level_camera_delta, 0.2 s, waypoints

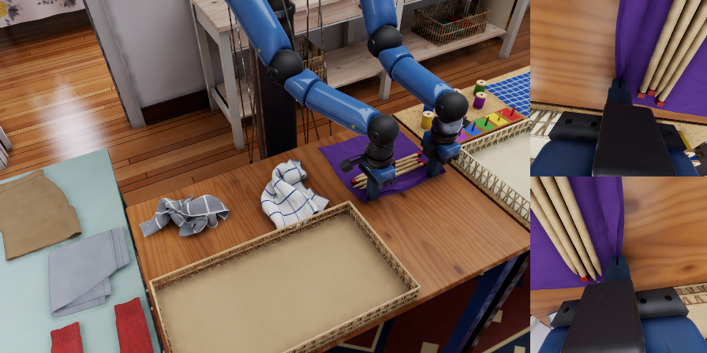R 236 859 789, 0 100 0, 40 0 -92, 2. L 420 859 865, 0 100 0, -40 0 92, 2. Base. Camera 872, -5 70 72, 100 7 0

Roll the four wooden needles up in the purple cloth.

R493471516477500490498 L492470519477500489498 B500499500
